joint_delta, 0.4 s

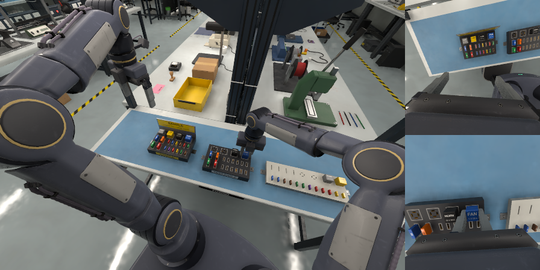R joints -19 59 27 75 -42 69 43, 484 78 54, -1 0 -100, 27 -96 0, 27. L joints 9 -6 -14 77 -20 100 -28, 299 456 337, 0 0 -100, 0 -100 0, 110. Torso joints 480. Base. Camera 39 42 650, 56 34 -76, 52 -85 0

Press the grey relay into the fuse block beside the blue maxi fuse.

R500496500504499496502515 L500499500501500499500500 B500500500
